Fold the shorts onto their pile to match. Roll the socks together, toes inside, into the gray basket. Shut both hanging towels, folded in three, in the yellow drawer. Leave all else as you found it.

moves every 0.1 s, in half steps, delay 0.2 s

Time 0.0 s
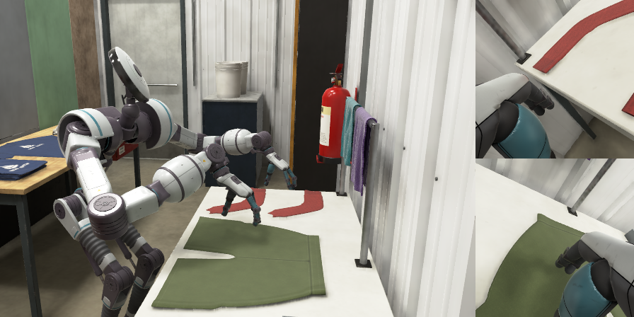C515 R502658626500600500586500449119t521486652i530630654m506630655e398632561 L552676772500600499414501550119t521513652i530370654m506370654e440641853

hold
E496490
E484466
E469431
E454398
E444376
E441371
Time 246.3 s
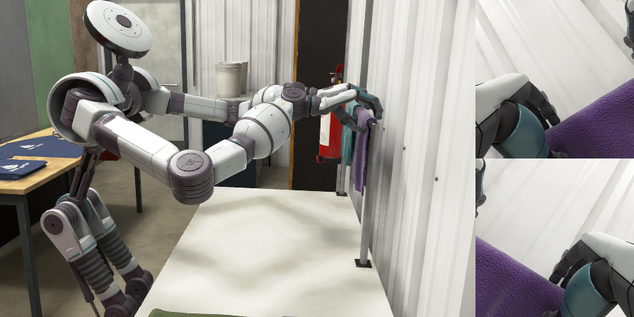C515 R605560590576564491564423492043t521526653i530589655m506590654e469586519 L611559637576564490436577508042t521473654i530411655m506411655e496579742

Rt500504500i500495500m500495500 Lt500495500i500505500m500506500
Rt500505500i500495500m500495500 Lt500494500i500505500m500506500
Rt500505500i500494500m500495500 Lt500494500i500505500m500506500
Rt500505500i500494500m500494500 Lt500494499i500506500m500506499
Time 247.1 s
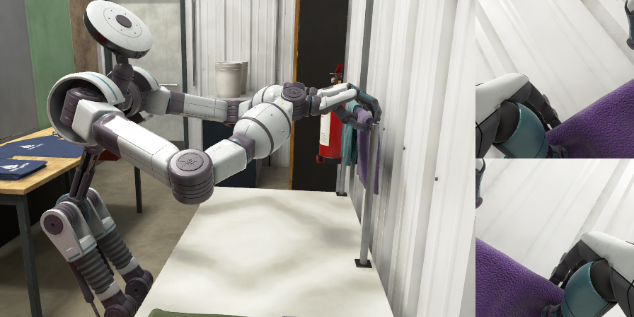C515 R605560590576564491564423492028t521534654i530582656m505582656e469586519 L611559637576564490437577508025t522464654i530419656m506419656e496579741

Rt501508497i500489498m501493498 Lt501485496i500511496m500508497
Rt501513496i500486497m501491498 Li500511497
hold
R497502502 L497500499m500507498
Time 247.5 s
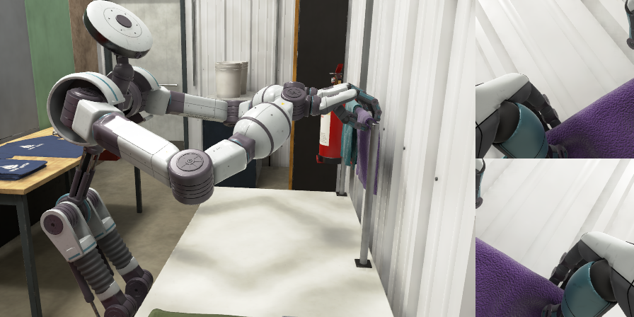C515 R605560590576564491564423492027t521535653i530582656m506582655e469586519 L611559637576564490436577508023t522463653i530419655m506419655e496579741

R494500502i499488497 L493496500e500492504
R491496504 L491494501
R488494503 L487490501
R485492502 L484488501
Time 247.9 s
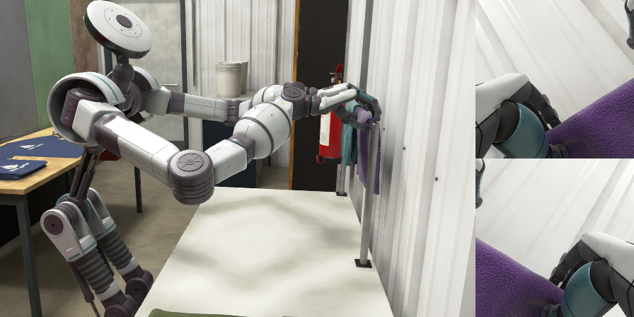C515 R605560590576564491564423492026t522535653i530582656m506581656e469586518 L611559637576564490436577508023t522463653i530419655m505419655e497579742

R482490502m500493497 L482486502
R482488502e497492492 L482488502
R489494502e497492492 L489492502
R497502499 L498500501
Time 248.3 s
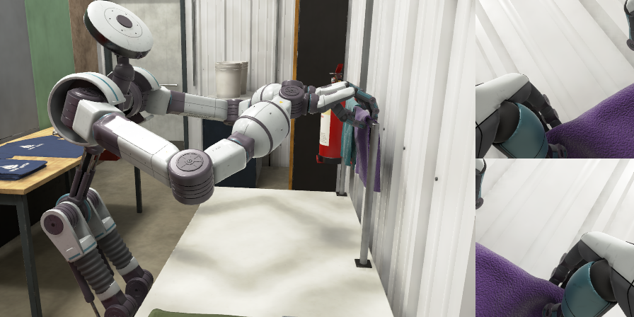C515 R602558590576564491563423492019t522540652i530578655m506579655e469585518 L609557638576564490437577508019t522461653i530421655m505421655e496578743

R502504499i500496499m500498500 L503500501
R500500500m500497500 L500500500
R497500499t500504499i500495499 L498498501i500503499m500501500
R497500499m500497499 L497498502t500497499
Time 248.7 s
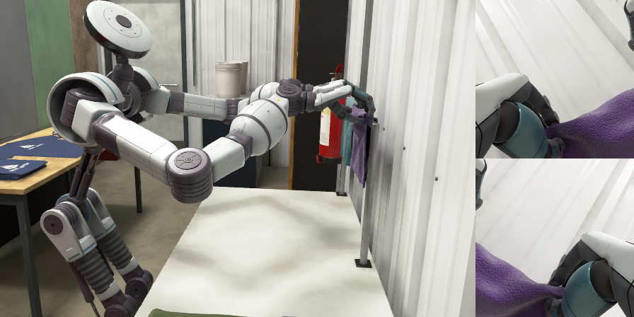C515 R601557591576564491563423492008t522545651i530573654m506576653e469584517 L607556638576564490437577508005t522452651i530428653m506426653e496578743

R497500499t500505499i500495498m500497499 L497496502m500502500
R497498499m500497499 L497496499t500496499
R497498499i500495499 L497496499i500504499
R496496500 L496496500
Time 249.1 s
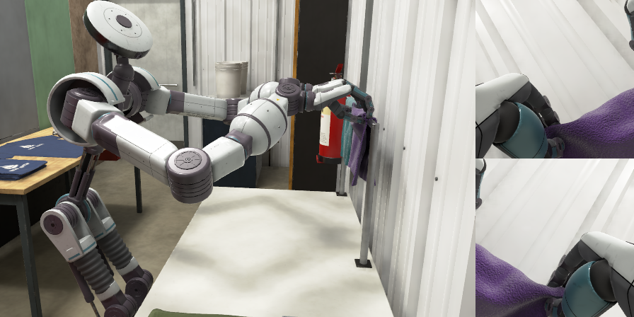C515 R600556591576564491564423492006t522546651i530571653m506573653e469584517 L606555638576564490436577508004t522452651i530428653m506427653e496578744

R496496500t500505499 L496496500
R494494502i500495498m500498500 L493496500
R493494500 L493496500t500496499
R493496500t501506498i500495498m500498500 L493496500
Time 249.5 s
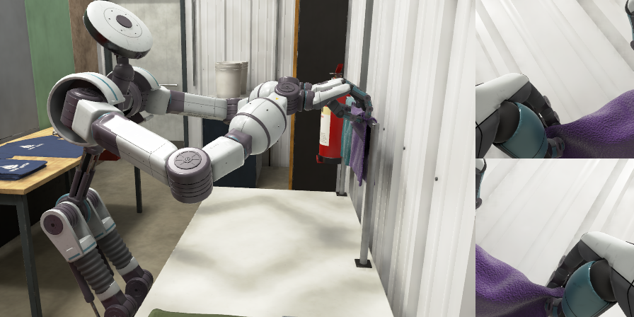C515 R600556591576564491564423492005t522546651i530570654m506572653e469584516 L606554638576564490436577508003t522452651i530428653m506427653e496577744

Lm500501499
Li499505499
hold
Lm500501500
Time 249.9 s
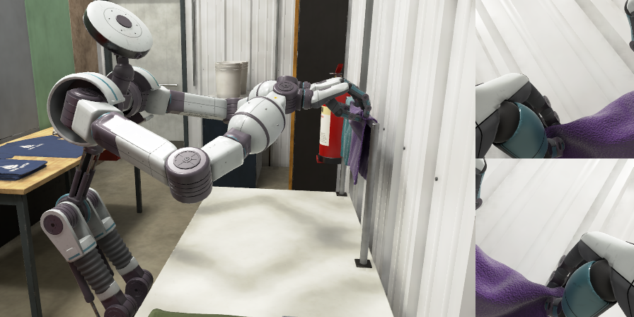C515 R598555591576564491564423492004t522547651i530570654m506571654e468584516 L604554638576564490436577508003t522451651i530428653m506428653e496577744

Lt500495499
hold
Lm500502500
hold
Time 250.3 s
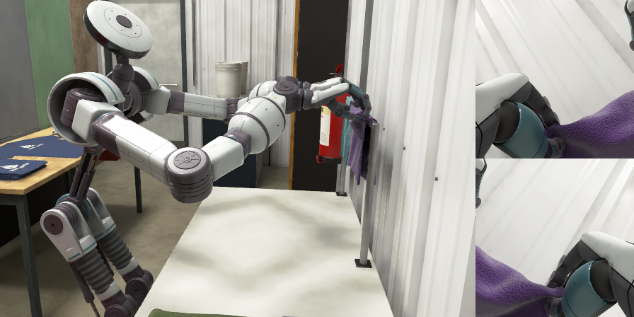C515 R599555591576564491564423492004t522547651i530570654m506571654e468584516 L605554638576564490436577508003t522452651i529428654m506428653e496577744

Lt500494498i500506498
hold
hold
hold
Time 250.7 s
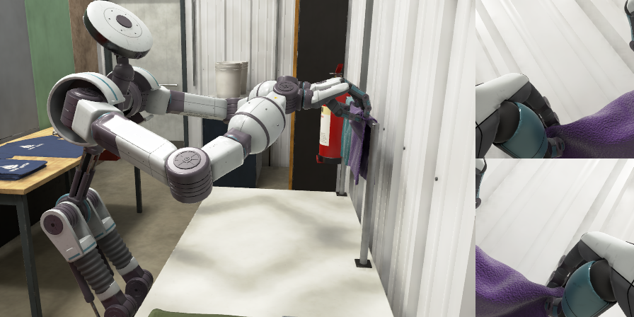C515 R599555591576564491564423492004t522547651i530570654m506571654e468584516 L605554638576564490436577508002t522451651i529428654m506429653e496577744

hold
hold
hold
hold
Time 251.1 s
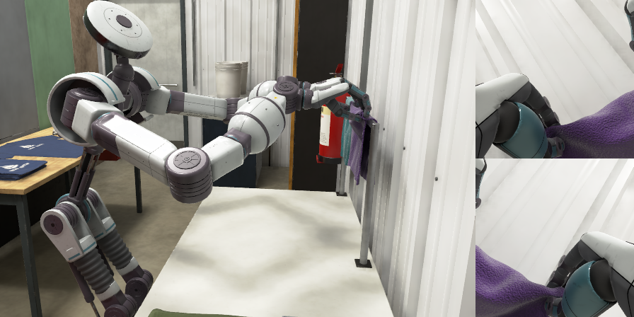C515 R598555591576564491564423492004t522547651i530570654m506571654e468584516 L605554638576564490436577508002t522451651i529428654m506429653e496577744

hold
hold
hold
hold
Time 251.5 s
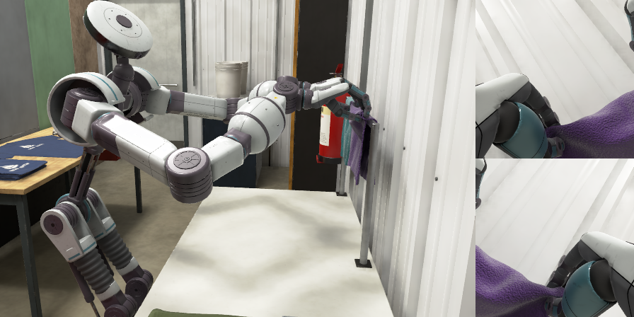C515 R599555591576564491564423492004t522547651i530570654m506571654e468584516 L605554638576564490436577508002t522451651i529428654m506429653e496577744

hold
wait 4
R488504503 L489502502
R476508503 L476508503e493500514
R467514504 L467516504
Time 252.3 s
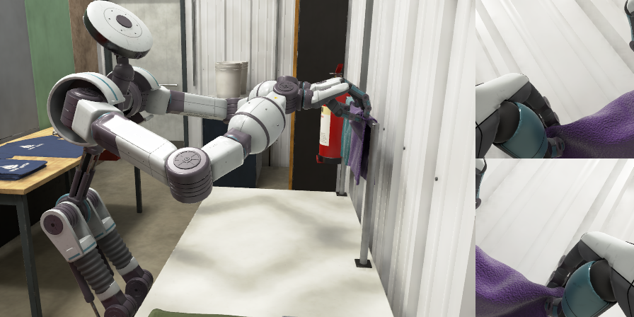C515 R599555591576564491564423492004t522547651i530570654m506571654e468584516 L605554638576564490436577508002t522451651i529428654m506429653e496577744

R464518504 L463520505
R467528504e481514486 L467528504
R473536503 L473534503
R481538503 L479538501
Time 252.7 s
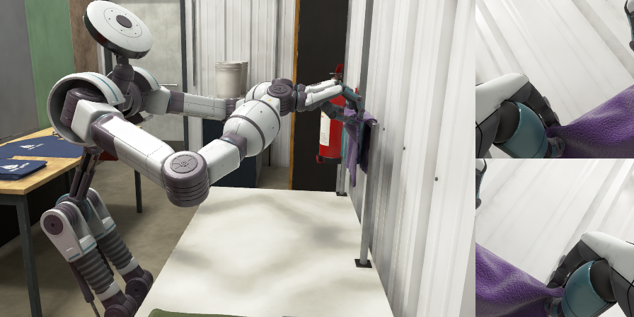C515 R593557592576564491564423492004t522547651i530570654m506571654e466586514 L599556639576564490437577508002t522451651i529428654m506429653e494578747

R485544502 L485544502
R489540502 L489540502
R494532502 L494532502e493512507
R497520499 L497520499
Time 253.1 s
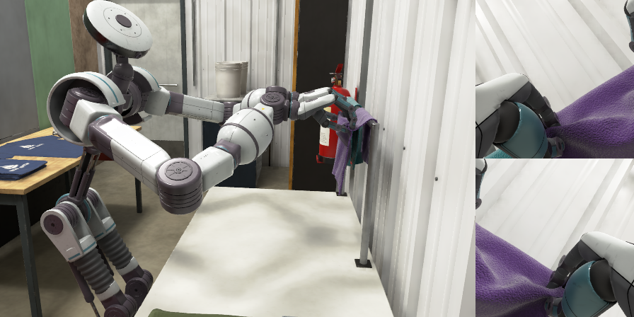C515 R588565592576564491564423492004t522547651i530570654m506571654e462591512 L594564639576564490437577508002t522451651i529428654m506429653e491583750

hold
hold
hold
hold
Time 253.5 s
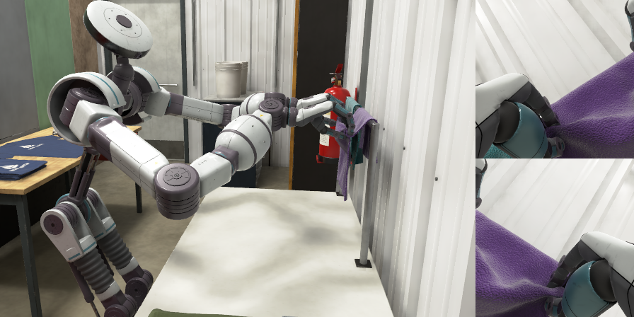C515 R587570592576564491564423492004t522547651i530570654m506571653e461593512 L594568639576564490437577508002t522451651i529428654m506429653e490585751

hold
hold
hold
hold
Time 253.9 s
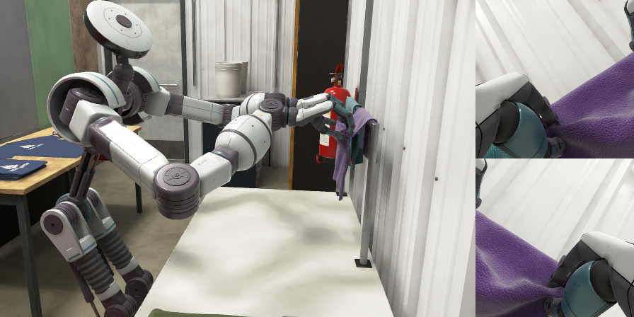C515 R587570592576564491564423492004t522547651i530570654m506571653e461593512 L593568639576564490436577508002t522451651i529428654m506429653e490585751

hold
hold
hold
hold
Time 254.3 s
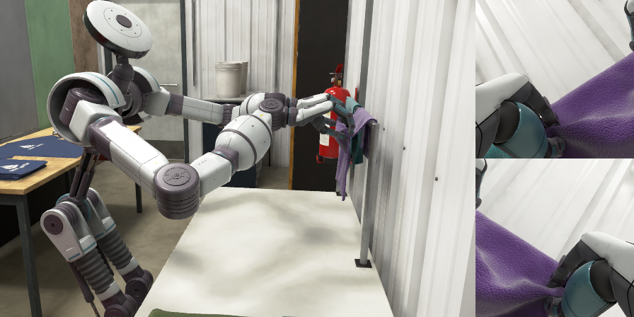C515 R587570592576564491564423492004t522547651i530570654m506571653e461593512 L593568639576564490436577508002t522451651i529428654m506429653e490585751

hold
hold
hold
hold
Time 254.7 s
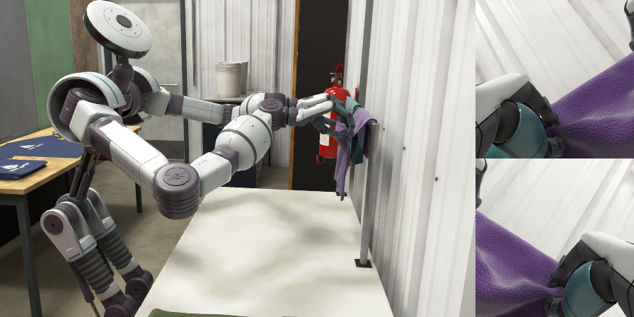C515 R587570592576564491564423492004t522547651i530570654m506571653e461593512 L594568639576564490436577508002t522451651i529428654m506429653e490585751

hold
hold
hold
hold
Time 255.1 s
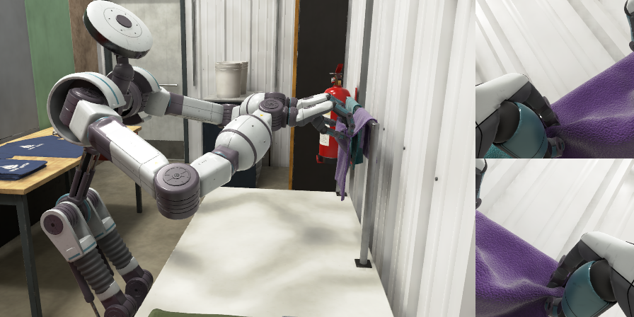C515 R587570592576564491564423492004t522547651i530570654m506571653e461593512 L594568639576564490436577508002t522451651i529428654m506429653e490585751

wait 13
R498498501t500504499i499496499
R496496500t500495501i500505501m500507501
R494494502t499482502i500518501m500517501
R494494502t500476502i500522501
R496496500i500517500m500515500e500492496
R496494500m500509500
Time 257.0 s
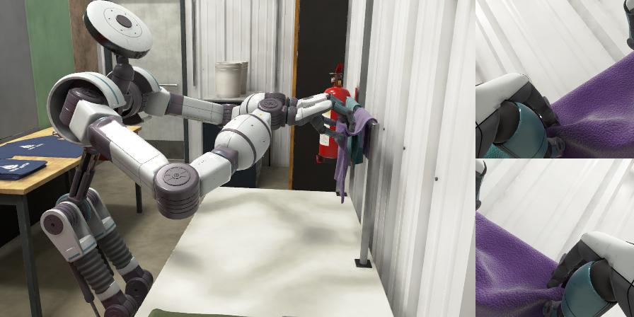C515 R587569592576564491564423492026t521536653i530582655m506583654e461593512 L594568639576564490436577508002t522451651i529428654m506429653e490585751

R496482500
R494470502
R496462500
R500460500
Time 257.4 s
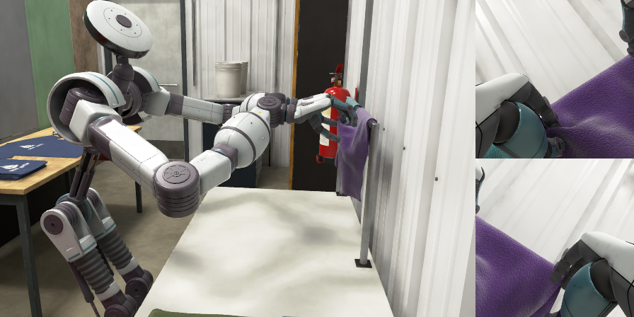C515 R586566592576564491564423492052t522522654i530594654m506594654e461592511 L594568639576564490436577508002t522451651i529428654m506429653e490585751

R511452498e515468502
R524446497
R539454494
R549470495
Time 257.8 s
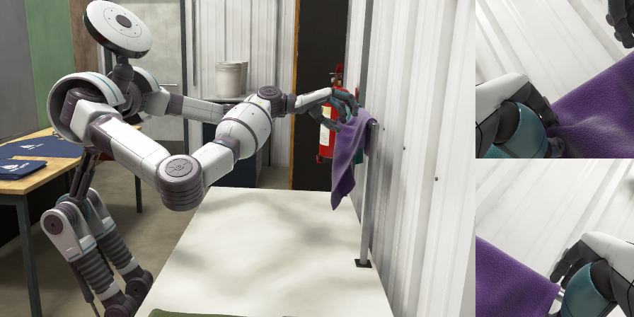C515 R587557592576564491564423492052t522522654i530594654m506594654e463588512 L593568639576564490436577508002t522451651i529428654m506429653e490585751

R551496494
R549518495e511500514
R543532494 L500500500
R539528494
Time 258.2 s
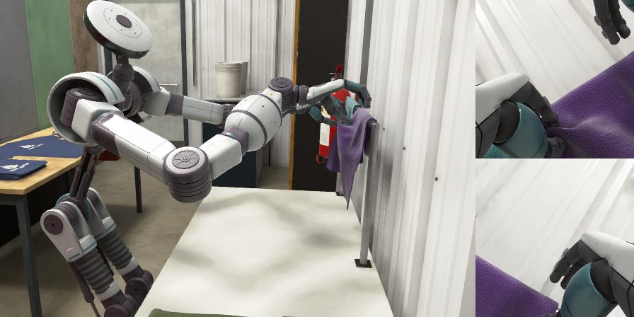C515 R596553591576565491564424492052t522522654i530594654m506594655e468583515 L594568639576564490436577508002t522451651i529428654m506429653e490585750

R531528497
R525524498
R513514499
R506504498
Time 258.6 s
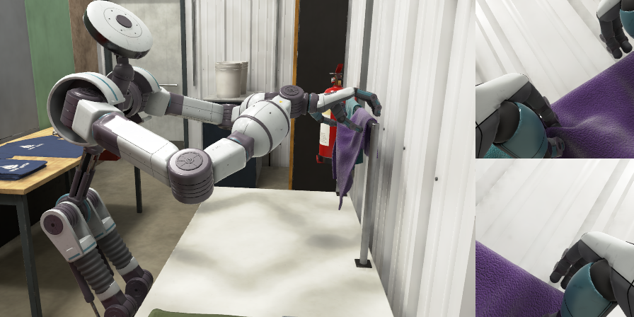C515 R604559590576565491564424492052t522522654i530594654m506594655e469585518 L594568639576564490436577508002t522451651i529428654m506429653e490585751

R500500500
Rt500504500i500499500m500498500
Rt500507500i500495500m500495500
Rm500495500
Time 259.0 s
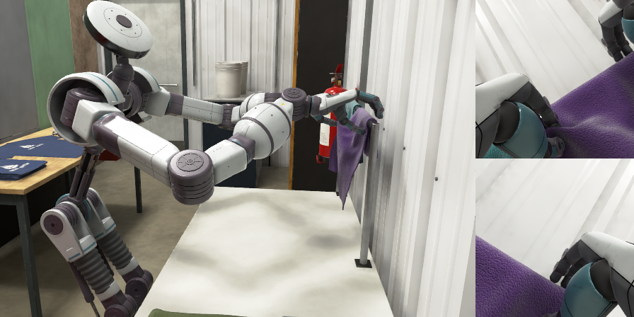C515 R605560590576564491564423492052t522522654i530594654m506594655e470586519 L593568639576564490436577508002t522451651i529428654m506429653e490585751

Rt500505500i500495500m500495500
Rt500505500i500495500m500495500
Rt500505500i500495500m500495500
Rt499505500i500495500m500495500
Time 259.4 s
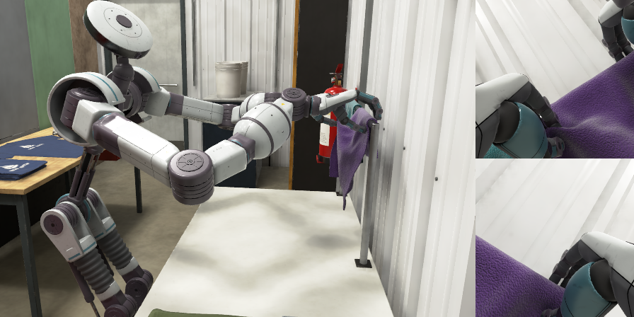C515 R605560590576564491564423492039t522529654i530588654m506588654e469586519 L594568639576564490436577508002t522451651i529428654m506429653e490585751

Rt499505500i500495500m500495500
Rt500505500i500495500m500494500
Rt500506500i500494500m500494500
Rt500506499i500494499m500493499
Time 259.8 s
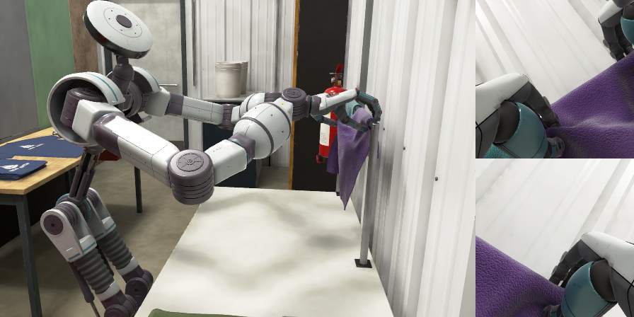C515 R605560590576564491564423492028t521535654i530583655m506583655e470586519 L594568639576564490436577508002t522451651i529428654m506429653e490585751

Rt500507499i500497499m500498498
Rt500506498i500495499m500496498
Rt501510497i500492498m500494498
Rt501514496i499489497m500492498
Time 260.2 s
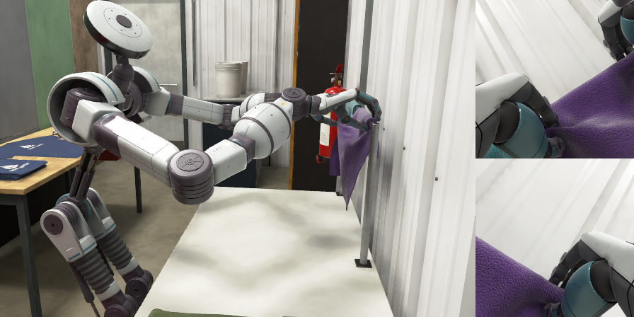C515 R605560590576564491564423492026t521537654i530582655m506583655e470586519 L594568639576564490436577508002t522451651i529428654m506429653e490585751

hold
hold
hold
hold
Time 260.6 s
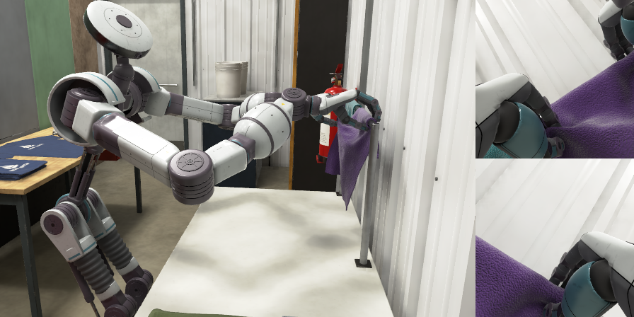C515 R605560590576564491564423492024t521537653i530582655m505582656e470586519 L594568639576564490436577508002t522451651i529428654m506429653e490585751

hold
hold
hold
hold
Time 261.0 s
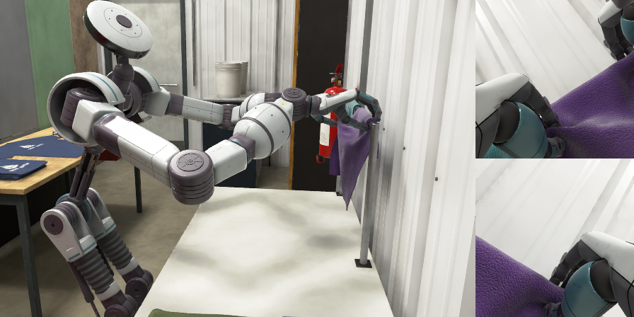C515 R605560590576564491564423492024t521538653i529582655m505582656e470586519 L594568639576564490436577508002t522451651i529428654m506429653e490585751

hold
hold
hold
hold
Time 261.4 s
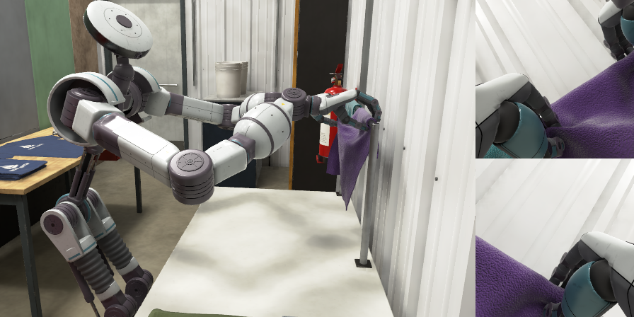C515 R605560590576564491564423492024t521538653i529582655m505582656e470586519 L594568639576564490436577508002t522451651i529428654m506429653e490585751

hold
hold
hold
hold
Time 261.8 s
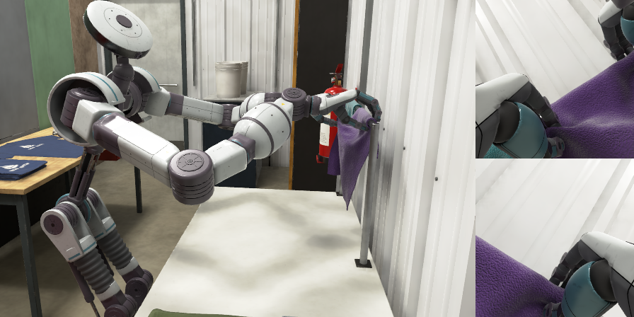C515 R605560590576564491564423492024t521538653i529582655m505582656e470586519 L594568639576564490436577508002t522451651i529428654m506429653e490585751

hold
hold
hold
hold
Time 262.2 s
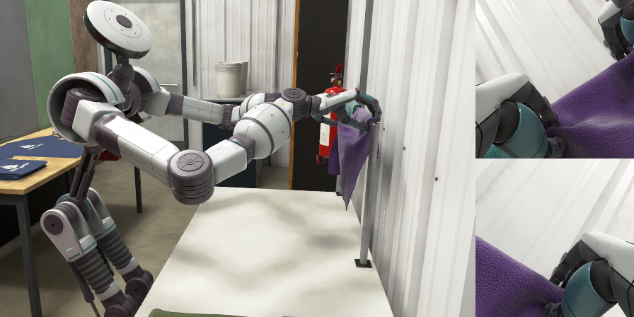C515 R605560590576564491564423492024t521538653i529582655m505582656e470586519 L594568639576564490436577508002t522451651i529428654m506429653e490585751

hold
hold
hold
hold
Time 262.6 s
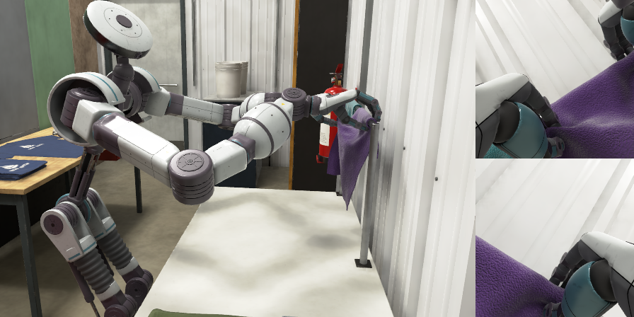C515 R605560590576564491564423492024t521538653i529582655m505582656e470586519 L594568639576564490436577508002t522451651i529428654m506429653e490585751

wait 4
L497498499t500495499i500505499
L496496500t500505500i500497500m500494500
L494494502t499519502i501484501m500483501
L494494502t499525502i500478501m500480501
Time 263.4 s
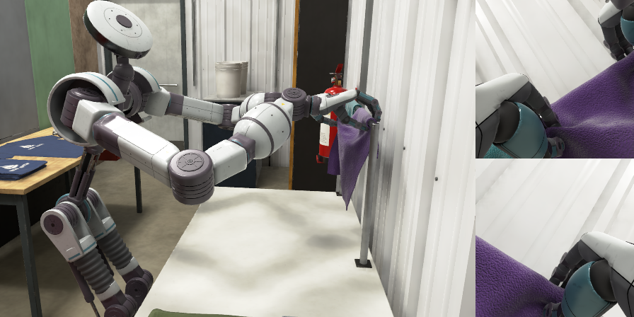C515 R605560590576564491564423492024t521538653i529582655m505582656e470586519 L593568639576564490436577508003t522452652i529428654m506429653e490585751

L494494499t500520501m500484501
L494492499i500492500
L493482500
L494470502
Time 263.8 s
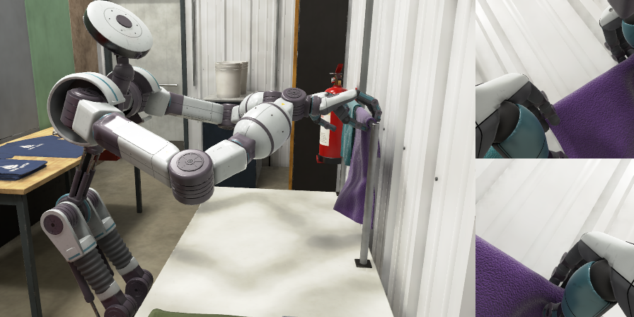C515 R605560590576564491564423492024t521538653i529582655m505582656e470586519 L592567640576564490436577508048t521476653i529407655m506407655e490584751

L496460500t500501500
L500458500e509474496
L511452498e512468492
L524448497e517468486
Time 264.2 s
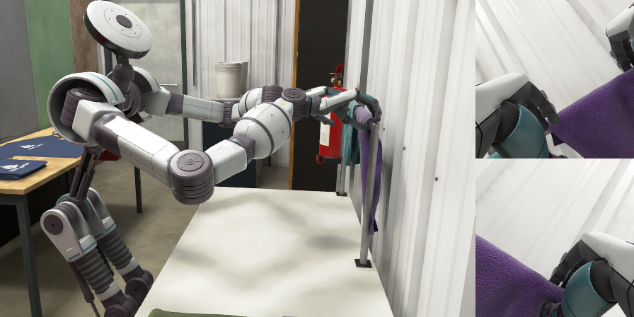C515 R605560590576564491564423492024t521538653i529582655m505582656e470586519 L591561640576564490436577508051t522478653i530406655m506406655e491582751

L537454495e519474478
L549470495e518482476
L552492495e514492477
L548520493e509506480
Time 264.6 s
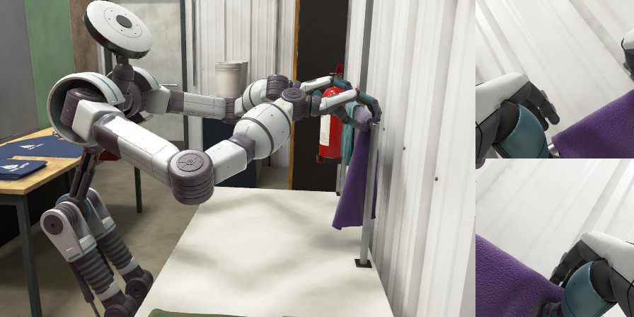C515 R605560590576564491564423492024t521538653i529582655m505583656e470586519 L597552639576564490436576508052t521478653i530406655m506406655e494577748

L542534495
L537530495
L531526497
L525522498
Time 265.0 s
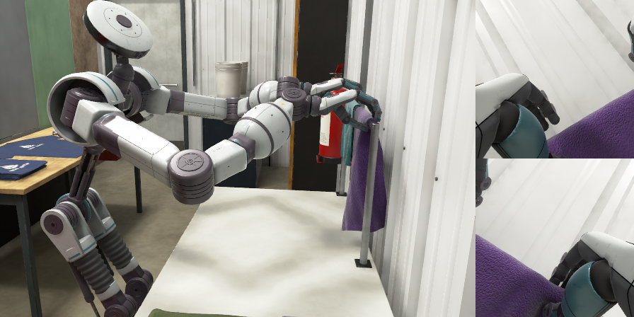C515 R605560590576564491564423492024t521538653i529582655m505582656e470586519 L607555638576564490436576508052t521478653i530406655m506406655e496576744

L515512498
hold
L499500498
hold
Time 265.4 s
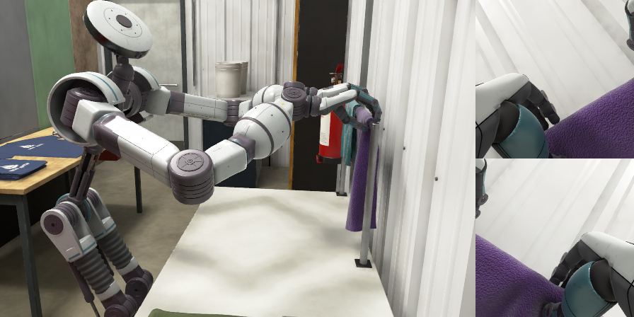C515 R605560590576564491564423492024t521538653i529582655m505582656e469586519 L611559637576564490436577508052t521478653i530406655m506406655e497579742

hold
hold
hold
hold
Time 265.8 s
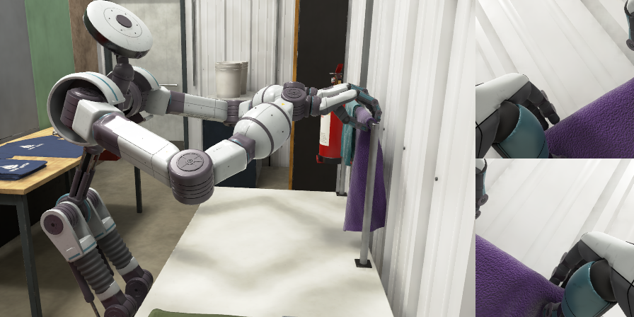C515 R605560590576564491564423492024t521538653i529582655m505582656e469586519 L611559637576564490436577508052t521478653i530406655m506406655e497579742

hold
hold
hold
hold
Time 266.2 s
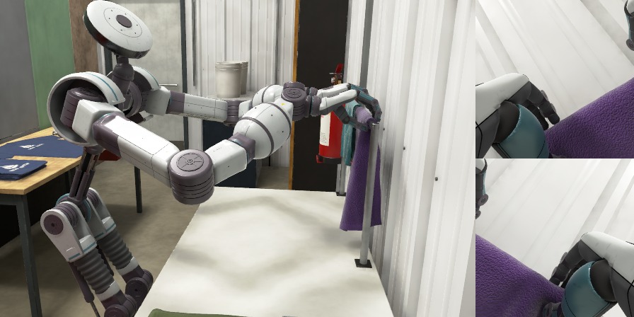C515 R605560590576564491564423492024t521538653i529582655m505582656e469586519 L611559637576564490436577508052t521478653i530406655m506406655e497579742

hold
hold
hold
hold
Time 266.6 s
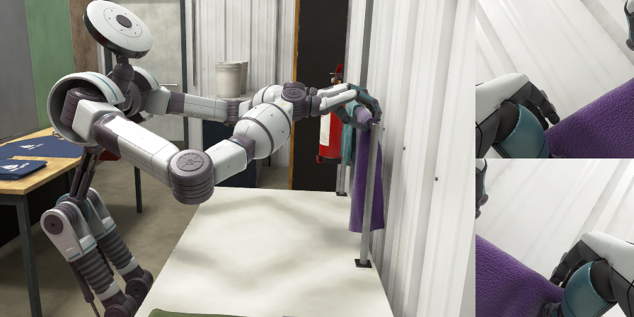C515 R605560590576564491564423492024t521538653i529582655m505582656e469586519 L611559637576564490436577508052t521478653i530406655m506406655e497579742

hold
hold
hold
hold
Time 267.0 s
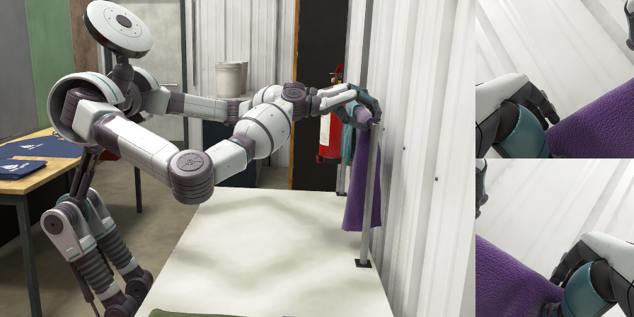C515 R605560590576564491564423492024t521538653i529582655m505582656e469586519 L611559637576564490436577508052t521478653i530406655m506406655e497579742

hold
hold
hold
hold
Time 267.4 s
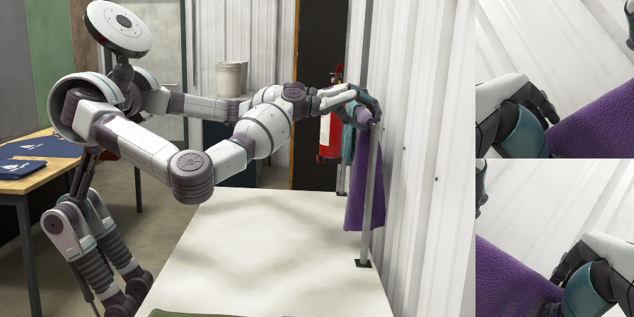C515 R605560590576564491564423492024t521538653i529582655m505582656e469586519 L611559637576564490436577508052t521478653i530406655m506406655e497579742

hold
hold
hold
hold
